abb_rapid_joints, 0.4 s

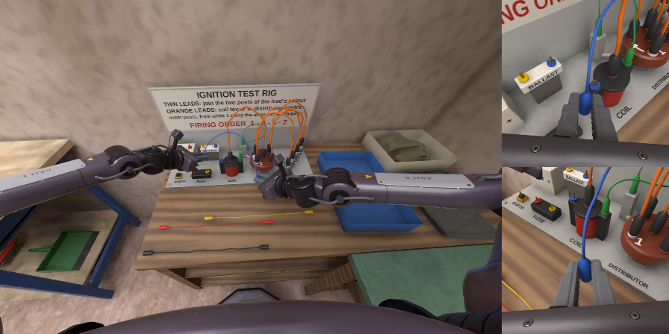R joints 88 58 -113 127 -12 -34 -91, 502 -57 166, 66 48 -57, 63 -78 7, 13. L joints 90 61 -110 103 -16 -5 -98, 624 158 169, 64 -52 -57, -67 -74 -8, 13. Torso joints 736. Base. Head -3 48. Camera 134 -4 645, 66 -4 -75, -6 -100 0
T_ROB_R: MoveAbsJ [88.0,58.1,-113.3,127.2,-11.6,-33.9,-91.4], vmax, fine, tool0;
T_ROB_R: g_MoveTo 13.2;
T_ROB_L: MoveAbsJ [89.8,60.5,-109.5,102.7,-15.5,-4.6,-97.7], vmax, fine, tool0;
T_ROB_L: g_MoveTo 13.2;
Set_torso [735.5];
Set_base [0.0,0.0,0.0];
Set_head [-3.3,48.1];

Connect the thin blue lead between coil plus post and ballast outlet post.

T_ROB_R: MoveAbsJ [81.6,43.8,-112.9,118.8,5.8,-49.1,-90.3], vmax, fine, tool0;
T_ROB_R: g_MoveTo 0.4;
T_ROB_L: MoveAbsJ [82.3,47.1,-104.9,83.3,-4.3,-7.0,-90.4], vmax, fine, tool0;
T_ROB_L: g_MoveTo 0.0;
Set_base [-0.1,0.1,0.0];
